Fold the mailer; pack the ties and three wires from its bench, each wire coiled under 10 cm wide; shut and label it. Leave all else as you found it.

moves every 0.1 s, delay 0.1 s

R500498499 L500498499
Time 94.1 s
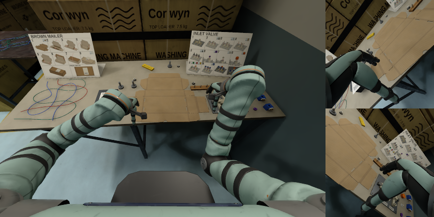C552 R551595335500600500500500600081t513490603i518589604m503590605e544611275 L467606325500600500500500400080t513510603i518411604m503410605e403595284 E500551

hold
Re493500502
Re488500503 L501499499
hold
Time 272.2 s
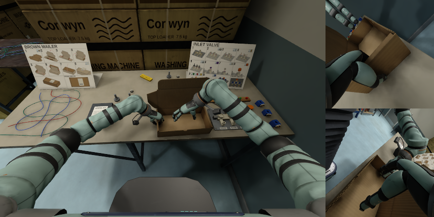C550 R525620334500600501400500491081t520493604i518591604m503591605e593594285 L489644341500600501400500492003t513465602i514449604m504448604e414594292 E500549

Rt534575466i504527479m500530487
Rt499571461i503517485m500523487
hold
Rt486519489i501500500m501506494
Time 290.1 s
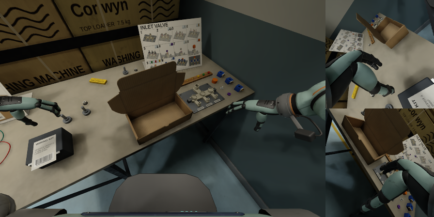C553 R568587304501600500429500570081t512490603i518590604m504589605e634542236 L398584303500600501418500443055t513495605i518427606m503426605e373511222 E500549

B509511457
B507508469
B504504483
hold
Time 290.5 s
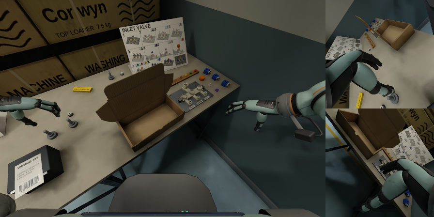C553 R568587304501600500429500570081t512490603i518590604m504589605e634542234 L398584303500600501418500443055t513495605i518427606m503426605e373511224 E500549

R502499498
hold
hold
hold
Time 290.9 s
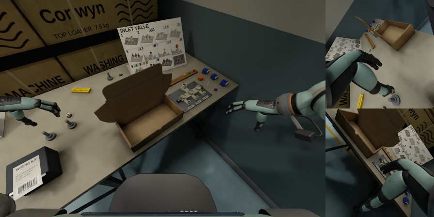C553 R568587304501600501429500570081t512490603i518590604m504589605e633542234 L398583303500600501418500442055t513495605i518427606m503426605e372511226 E500549

hold
hold
hold
hold
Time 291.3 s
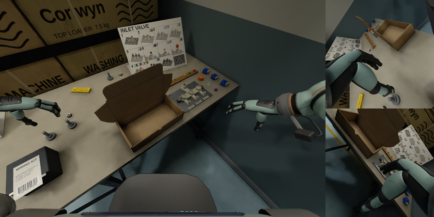C553 R568587304501600500429500570081t512490603i518590604m504589605e633542234 L398584303500600501418500442055t513495605i518427606m503426605e373511225 E500549

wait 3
L500498499
hold
hold
L496502511501495502500
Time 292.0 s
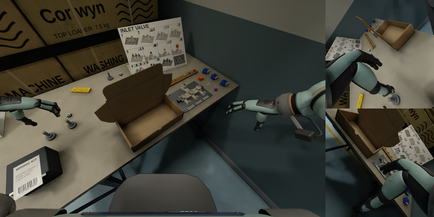C553 R568587304501600500429500570081t512490603i518590604m504589605e633542234 L398584303500600501418500442055t513495605i518427606m503426605e372511225 E500549

L489507530502488504500
L484510543503484506500
L483510547504483507500
L483510547505483507500
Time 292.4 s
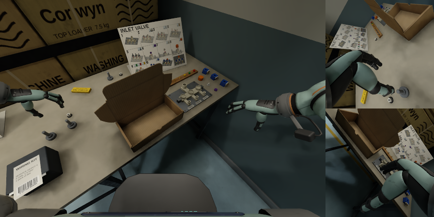C553 R568587304501600500429500570081t512490603i518590604m504589605e633542234 L392587317493600502430497429055t513495605i518427606m503426605e369516233 E500549

L483510546505483507500
L483510546505482507500
L483509546505482508500
L484510546505482508500
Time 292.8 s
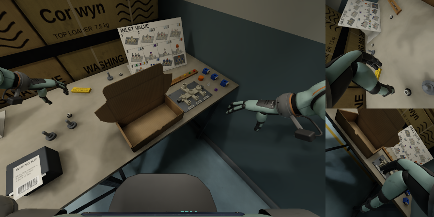C553 R568587304501600500429500570081t512490603i518590604m504589605e633542234 L385593338483598504451495413055t513495605i518427606m503426605e366529245 E500549

L484510547505482508500
L483510547505483508500
L483510547505483508500
L483510546504482508500e519522541
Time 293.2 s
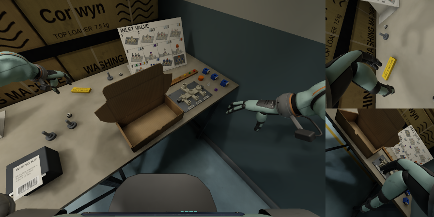C553 R568587304501600500429500570081t512490603i518590604m504589605e633542234 L377598358472596503475496403055t513495605i518427606m503426605e368543261 E500549

L483510546504482508500
L488507534504487506500
L495502515
hold
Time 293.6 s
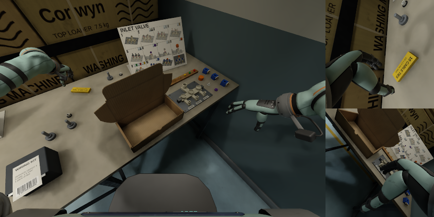C553 R568587304501600500429500570081t512490603i518590604m504589605e633542233 L371602374464593500497499400055t513495605i518427606m503426605e376551278 E500549

hold
L500498498501500501500
hold
hold
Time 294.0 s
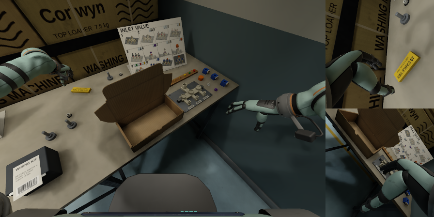C553 R568587304501600500429500570081t512490603i518590604m504589605e633542234 L370602375463593501497500400055t513495605i518427606m503426605e377552279 E500549

hold
hold
hold
hold
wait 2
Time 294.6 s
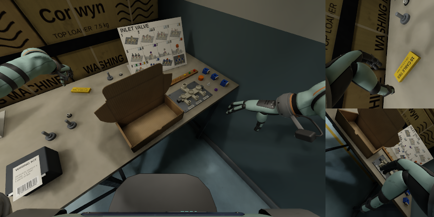C553 R568587304501600500429500570081t512490603i518590604m504589605e633542234 L370602375463593501497500400055t513495605i518427606m503426605e377552278 E500549

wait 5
L500501500
L502514505500500496500
L504528510500501493500
L503534512500501492500
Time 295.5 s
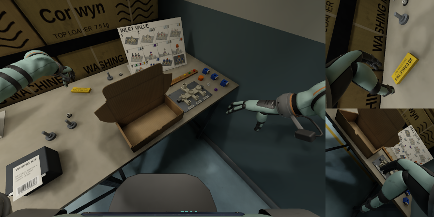C553 R568587304501600500429500570081t512490603i518590604m504589605e633542234 L371607377466594501496500400055t513495605i518427606m503426605e378554280 E500549

L503536511500501492500
L503537508500501495500
L502535503
L500521500
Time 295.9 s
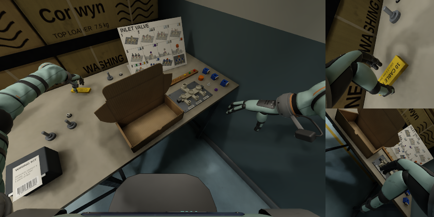C553 R568587304501600500429500570081t512490603i518590604m504589605e633542233 L373623381476597501495499400055t513495605i518427606m503426605e385563286 E500549

L500506499501500500500
hold
Lt500498500i500502500m500503500
Lt500496500i500504500m500505500
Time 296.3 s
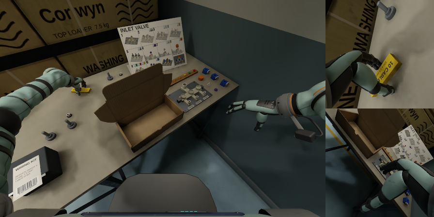C553 R568587304501600500429500570081t512490603i518590604m504589605e633542234 L373627382476597502495500400055t513495605i517427606m503426605e387566287 E500549

Lt500496500m500505500
Lt500496500i500504500m500505500
Lt500496500i500504500m500505500
Lt500496500i501504500m500505500
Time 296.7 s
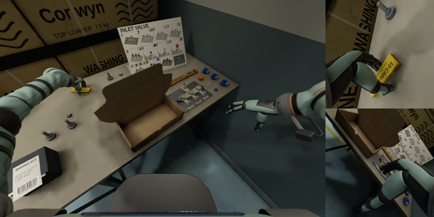C553 R568587304501600500429500570081t512490603i518590604m504589605e633542234 L373627382476597502495500400047t513491605i517429606m503432606e387566287 E500549

Lt500496500i501504500m500506500
Lt500496500i500504500m500506500
Lt500496500i500505500m500506500
Lt500496500i500505500m500506500
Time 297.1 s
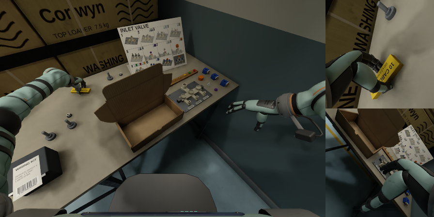C553 R568587304501600500429500570081t512490603i518590604m504589605e633542234 L373627382476597502495500400038t513486605i518432606m503439606e387566287 E500549

Lt499500500i500505500m500501500
Li500506500
Li500506500
Li500506500
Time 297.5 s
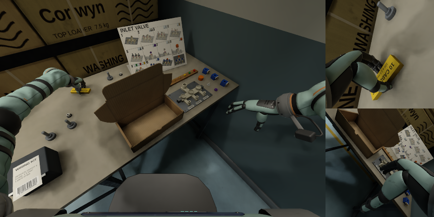C553 R568587304501600500429500570081t512490603i518590604m504589605e633542234 L373627382476597502495500400035t513486605i517437606m503440606e387566287 E500549

Li500507500
Li500507500
Li500508499
Lt501494499i500504499m500503499
